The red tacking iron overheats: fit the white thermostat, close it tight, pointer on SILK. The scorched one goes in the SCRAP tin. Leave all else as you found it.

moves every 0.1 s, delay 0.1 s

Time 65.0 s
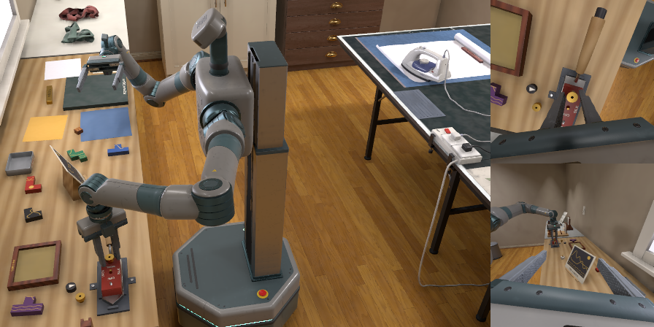C536 R364736693496523403401511506128e403791788 L406791527500600500585500553035e486712503

L501499501500574500500e498502500
L501498501500574500500
L501499500500573500500
L501499500500573500500
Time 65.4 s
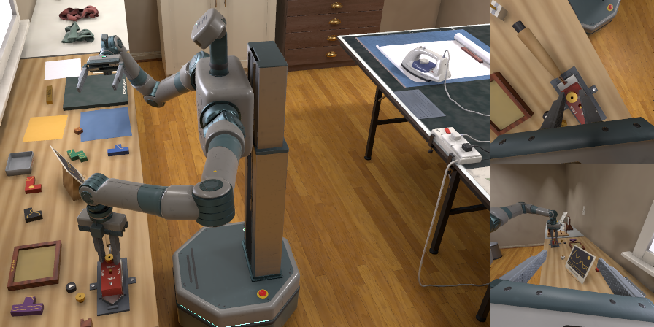C536 R364736693496523403401511506128e402792788 L406791527500600500595500470035e487713503

L501499500500573500500
L501499501500570500480e498501500
L501499501500535500500
L501499501500489500500
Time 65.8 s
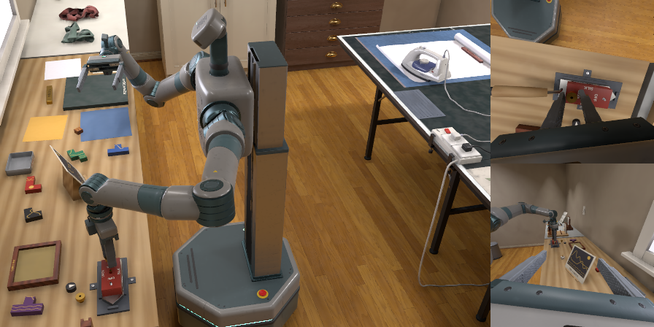C536 R364736693496523403401511506128e402792788 L406791528500600500544500410025e487713503

L501499500500452500500
L501499500500434500500e498499500
L501499500500428500500
L501499500500427500500
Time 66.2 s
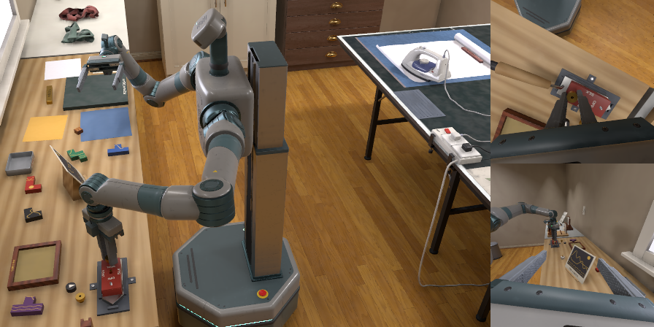C536 R364736693496523403401511506128e402791788 L406791528500600500581500442025e487713503

L501499500500427500500
L501499500500427500500e497497501
L501499500500427500500
L501499500500426500500e496499501
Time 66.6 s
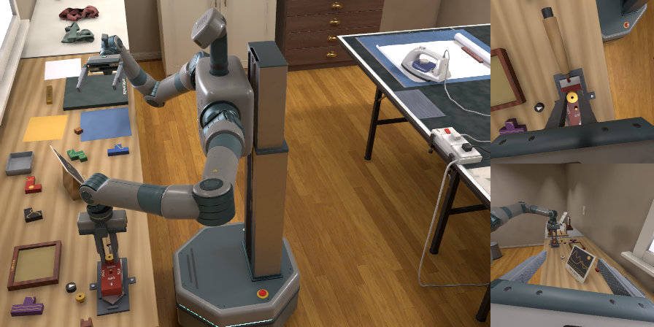C536 R364736693496523403401511506128e403791788 L406791528500600500597500523025e487712503

L501499500500426500500
L501499500500426500500
L501499500500427500500e496498501
L501499500500427500500
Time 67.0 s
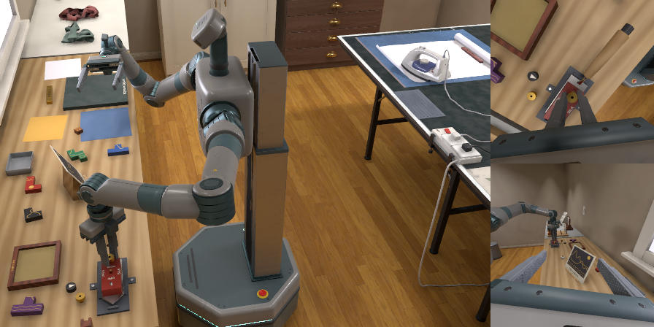C536 R364736693496523403401511506128e402792788 L406791528500600500546500589025e487712503

L501499500500427500500
L501499500500426500500
L501499500500426500500e499498500
L501499500500426500500
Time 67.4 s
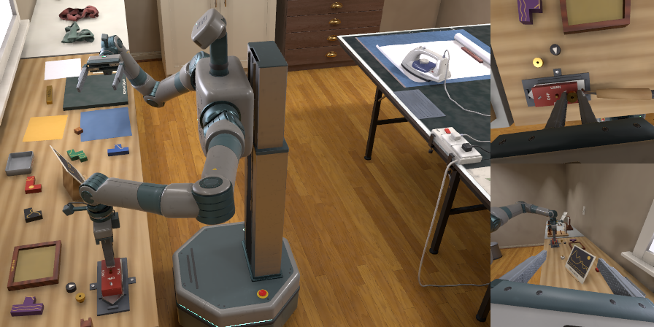C536 R364736693496523403401511506128e402792788 L406791528500600500463500593025e487711504

L501499500500427500500
L501499499500427500500e499499500
L501499499500427500500
L501499499500426500500
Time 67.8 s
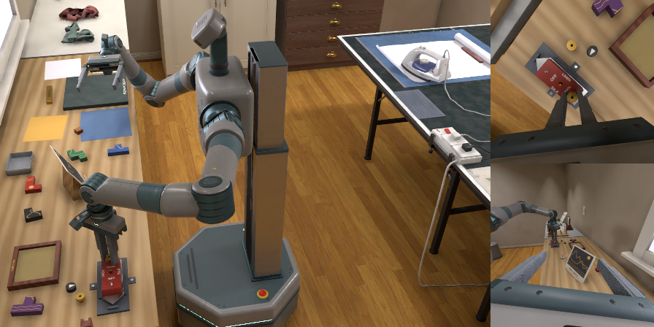C536 R364736693496523403401511506128e402791788 L406791528500600500406500534025e487711504

L501499499500426500500
L501499499500427500500e500498500
L501499499500427500500
L501499499500441500500
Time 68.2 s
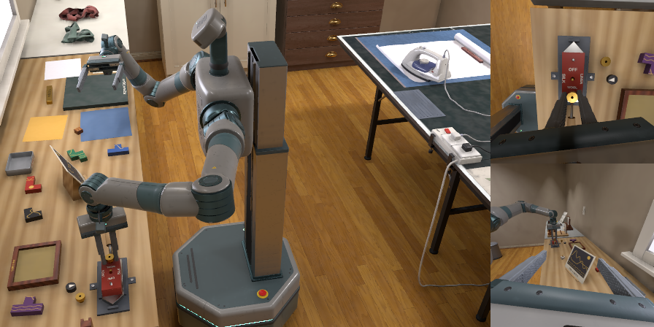C536 R364736693496523403401511506128e403791788 L406791528500600500413500451025e487710504

L501499499500464500500
hold
hold
hold
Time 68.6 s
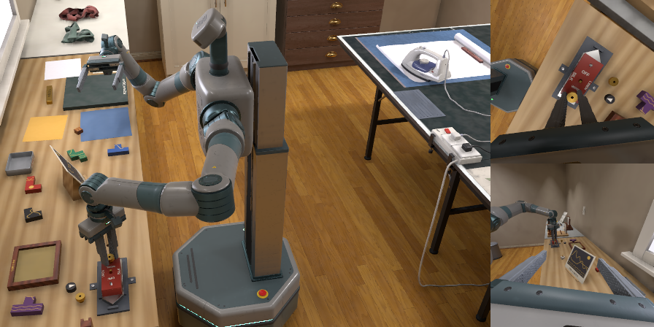C536 R364736693496523403401511506128e403791788 L406791528500600500440500420025e487710504

hold
L501499500500500500500
hold
hold
hold
L501499500500500500500
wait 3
L501499500500522500511
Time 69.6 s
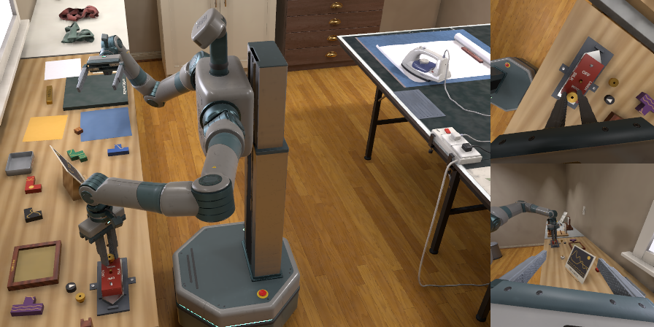C536 R364736693496523403401511506128e403791788 L406791528500600500442500419025e487710504

L501499500500543500500
L501499500500561500500
L501499500500568500500e498501500
L501499500500571500500
